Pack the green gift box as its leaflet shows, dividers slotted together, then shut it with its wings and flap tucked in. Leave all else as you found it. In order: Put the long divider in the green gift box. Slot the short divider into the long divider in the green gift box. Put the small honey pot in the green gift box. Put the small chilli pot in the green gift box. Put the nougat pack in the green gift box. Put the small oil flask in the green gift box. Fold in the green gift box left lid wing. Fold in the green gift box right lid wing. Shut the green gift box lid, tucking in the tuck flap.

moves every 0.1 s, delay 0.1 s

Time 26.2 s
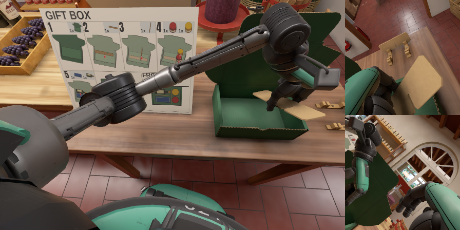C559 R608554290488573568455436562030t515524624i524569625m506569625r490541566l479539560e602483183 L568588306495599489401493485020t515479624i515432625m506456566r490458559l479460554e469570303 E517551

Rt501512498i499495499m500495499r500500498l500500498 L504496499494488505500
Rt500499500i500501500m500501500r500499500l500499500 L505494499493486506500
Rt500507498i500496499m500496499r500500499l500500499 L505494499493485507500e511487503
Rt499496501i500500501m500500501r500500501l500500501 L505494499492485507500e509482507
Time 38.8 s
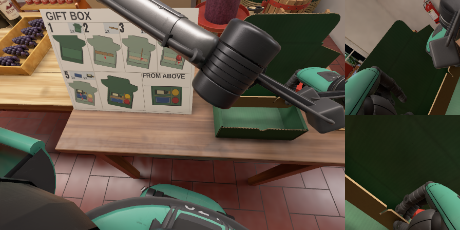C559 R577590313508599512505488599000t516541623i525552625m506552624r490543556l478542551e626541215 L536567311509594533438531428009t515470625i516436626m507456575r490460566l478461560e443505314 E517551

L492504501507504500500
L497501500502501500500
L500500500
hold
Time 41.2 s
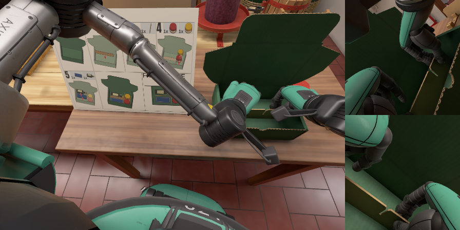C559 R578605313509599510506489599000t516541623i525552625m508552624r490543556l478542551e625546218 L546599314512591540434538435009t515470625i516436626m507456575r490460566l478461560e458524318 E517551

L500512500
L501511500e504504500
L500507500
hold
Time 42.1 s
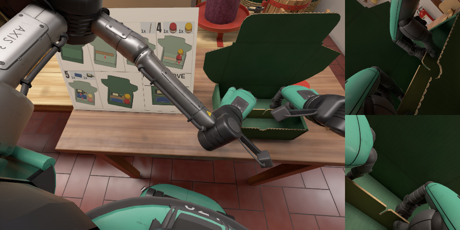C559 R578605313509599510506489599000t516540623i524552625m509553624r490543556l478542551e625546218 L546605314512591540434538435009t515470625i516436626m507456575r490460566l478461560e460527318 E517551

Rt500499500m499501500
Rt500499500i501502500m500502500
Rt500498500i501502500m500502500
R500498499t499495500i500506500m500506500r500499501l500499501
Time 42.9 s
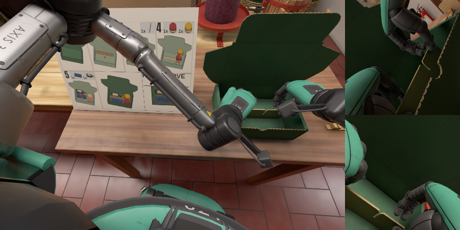C559 R578598313509599511505488599016t516531624i524562625m507562625r490540560l478540554e625544217 L546605314512591540434538435009t515470625i516436626m507456575r490460566l478461560e460527317 E517551

R514475501502483498500i499501500r500500502l500500502
R526481503502484498500r500500502
R525489503502486499500t500500501m499500501r500500502l500500502
R516495502502489499500r500500502
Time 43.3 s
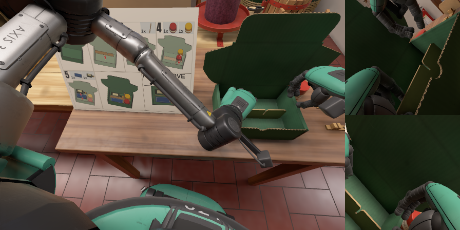C559 R585588314509598516481486597017t515531624i523563625m507563625r490540563l478539557e626537210 L546605314512591540434538435009t515470625i516436626m507456575r490460566l478461560e460527318 E517551

R510498501502490499500r500500502l501500502
R510499501501489499500r500500502
R515501501501486498500
R520501501502484498500l500500501
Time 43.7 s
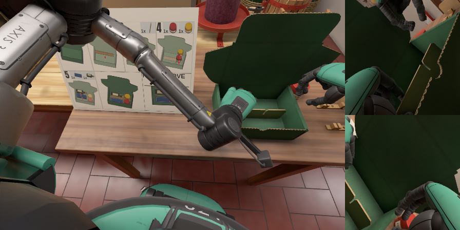C559 R590587315508598520465484592017t515531625i523563625m506563626r490540566l479539559e626535205 L546605314512591540434538435009t515470625i516436626m507456575r490460566l478461560e460527317 E517551

R523501502502482498500
R525501503503481498500
R527501503503481498500
R528502503503481498500
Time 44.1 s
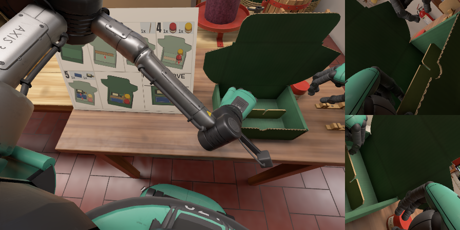C559 R600588316505597525441483579017t515531625i523563625m506563626r490540566l478539560e626534204 L546605314512591540434538435009t515470625i516436626m507456575r490460566l478461560e460527317 E517551

R529503503503481498500
R529503503503481497500
R527502503502481497500
R526502504502481498500
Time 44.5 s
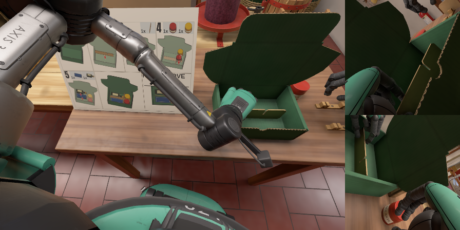C559 R613589317501595530421482559017t515531625i523563625m506563626r490540566l478539560e626536208 L546605314512591540434538435009t515470625i516436626m507456575r490460566l478461560e460527317 E517551

R524503503503481498500
R522503503503482497500e498507523
R519503502502482497500e497506525
R519503502502482497500e496506529
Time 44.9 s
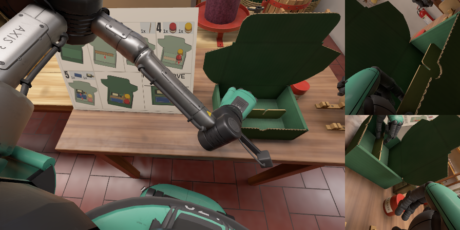C559 R623590319495594533408483534017t515531625i523563625m506563626r490540566l478539560e626541217 L546605314512591540434538435009t515470625i516436626m507456575r490460566l478461560e460527317 E517551

R523504503502483497500e494506533
R527506504502484497500e491505538
R528511504501486498500
R526515504501489498500
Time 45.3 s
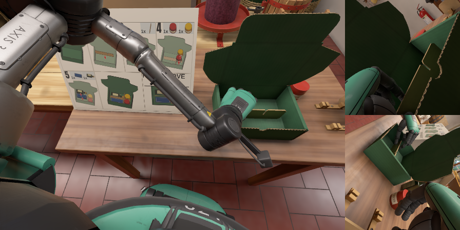C559 R633593320489593535402485509017t515531625i523563625m506563626r490540566l478539560e623543231 L546605314512591540434538435009t515470625i516436626m507456575r490460566l478461560e460527318 E517551

R517512502500494498500
hold
R501500500500500499500
R500499500500500499500
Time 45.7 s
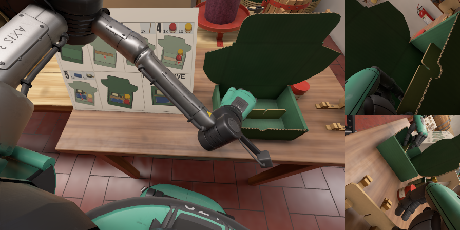C559 R638597320488593534401486501017t515531625i523563625m506563626r490540566l478539560e618544244 L546605314512591540434538435009t515470625i516436626m507456575r490460566l478461560e460527317 E517552

hold
hold
R499508499
R498515497
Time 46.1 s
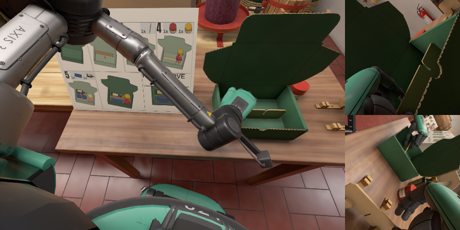C559 R638597321488593534401487501017t515531625i523563625m506563626r490540566l478539560e618544244 L546605314512591540434538435009t515470625i516436626m507456575r490460566l478461560e460527317 E517551

R499516497
R500512499
R499507500
R499503500
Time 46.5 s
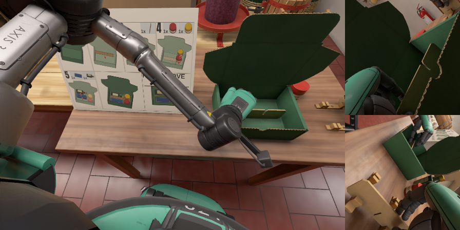C559 R638603320488593534401487501017t515531625i523563625m506563626r490540566l478539560e617546244 L546605314512591540434538435009t515470625i516436626m507456575r490460566l478461560e460527318 E517551

hold
hold
R500500500t500504500i500498501m500496500
R500501500t500506500i500496501m500494500
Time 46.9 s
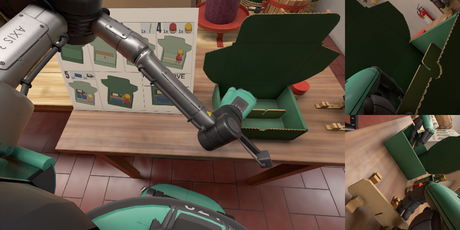C559 R638603320488593534401487501017t515531625i523563625m506563626r490540566l478539560e617547245 L546605314512591540434538435009t515470625i516436626m507456575r490460566l478461560e460527318 E517551

Rt500506500i500495500m500494500
Rt500506499i500493499m500494499
Rt500505499i500493499m500494499
Rt500505500m500495500
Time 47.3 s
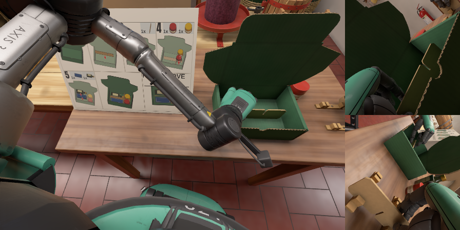C559 R638604320488593534401487501002t515538624i524556625m506555625r490540566l478539560e617547245 L546605314512591540434538435009t515470625i516436626m507456575r490460566l478461560e460527317 E517551

Rt499500500i500497500m500499500
Rt501514495i499495498m500494497r500500499l500500499
Rt503527486i497489494m499488492r500500497l501500497
R500498500t505536479i496484491m498483489
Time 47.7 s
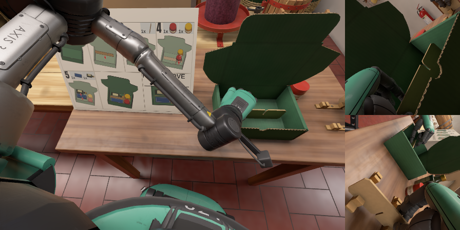C559 R638604320488593534401487501000t515540624i524553625m506553626r490540566l478539559e617547245 L546605314512591540434538435009t515470625i516436626m507456575r490460566l478461560e460527318 E517551

R499492500t505534481i496484492r500500497l501501497
R499486500r500500497
R499477500i498483492r500500497l500500498
R497470499r500500497l500500498
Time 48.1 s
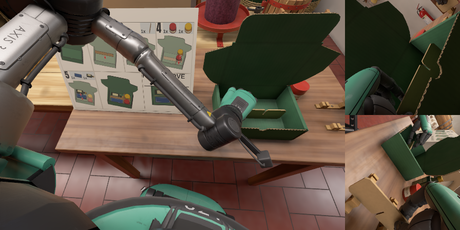C559 R638600320488593534401487501000t515541623i519553624m507553625r490540562l479540555e618546244 L546605314512591540434538435009t515470625i516436626m507456575r490460566l478461560e460527317 E517551

R485473494
R470479489i502482492m498485491r500501497l500501498e516493459
R458485485e514492455
R451488483e510492458
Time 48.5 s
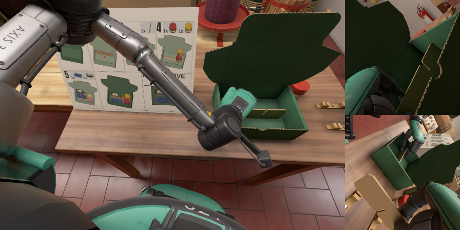C559 R629589317489593534401488501000t516541624i521553625m507552624r490540558l479541553e623542233 L546604314512591540434538435009t515470625i516436626m507456575r490460566l478461560e460527317 E517551

R447490484t502533482i497483492r500501499l500501498e506493464
R445492488e504493474
R444491495t502534481i495486493m497484490r499501499
R445491501i494489494m497483489r499501499
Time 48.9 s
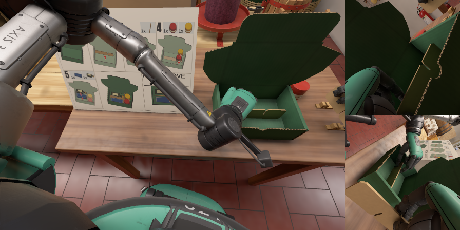C559 R607585312489593534401488501000t516541624i527551624m507553625r490541557l478542551e626539218 L546604314512591540434538435009t515470625i516436626m507456575r490460566l478461560e460527318 E517551

R446491508i495487493r500501499
R446492514t504533482i497484493m497483490r500501499
R448497517
R450505518e495508525
